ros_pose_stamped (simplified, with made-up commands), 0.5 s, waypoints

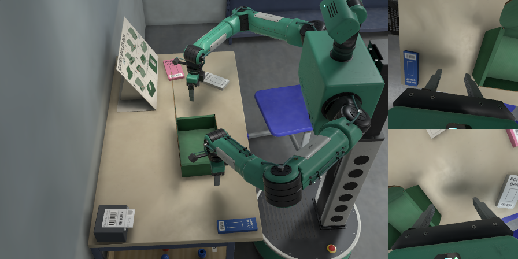R 579 -256 130, 2 1 -100, -28 -96 -1, 96. L 514 224 121, 1 -1 -100, 6 -100 1, 58. Base. Camera 593 1193 1441, 0 -68 -74, -100 3 -3
right_pose: {position: {x: 0.5792, y: -0.2557, z: 0.1297}, orientation: {x: -0.990, y: 0.140, z: -0.008, w: 0.006}}
right_gripper: {position: 0.0964}
left_pose: {position: {x: 0.5139, y: 0.2236, z: 0.1210}, orientation: {x: 0.999, y: 0.032, z: 0.005, w: 0.006}}
left_gripper: {position: 0.0578}
base: {forward: 0.0000, left: 0.0000, turn_left: 0.000}

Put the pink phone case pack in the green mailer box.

right_pose: {position: {x: 0.6256, y: -0.4332, z: 0.1208}, orientation: {x: -0.906, y: 0.422, z: -0.006, w: 0.007}}
right_gripper: {position: 0.1082}
left_pose: {position: {x: 0.4385, y: 0.3789, z: 0.1041}, orientation: {x: 1.000, y: 0.025, z: 0.001, w: 0.002}}
left_gripper: {position: 0.0728}
base: {forward: 0.0000, left: -0.0001, turn_left: 0.000}
